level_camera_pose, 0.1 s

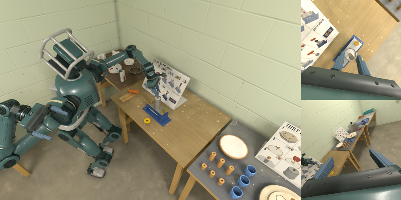R -387 571 424, 94 29 -20, -26 20 -94, 110. L 69 781 885, 34 93 -12, -35 0 -94, 36. Base. Camera 1022, 2 70 72, 100 -2 0
R403643356594529480474520406110 L517695471534593488465500406036 B500500500

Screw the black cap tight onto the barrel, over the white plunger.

L513689472534593487465500406036
